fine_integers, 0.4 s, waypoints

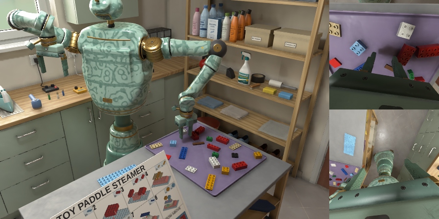R 403 -84 446, 0 0 -100, 0 -100 0, 110. L 101 436 46, 0 0 -100, -77 64 0, 45. Base. Camera 1313 773 838, -83 -31 -45, -35 94 -1
40292,-8403,44574,31404,6,-50,11000,10073,43564,4566,-13259,28437,-23,4526,0,0,0

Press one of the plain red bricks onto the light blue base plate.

40271,-8410,44584,31405,5,-50,11000,4861,46554,5704,-11661,29137,49,4087,13,-8,-2
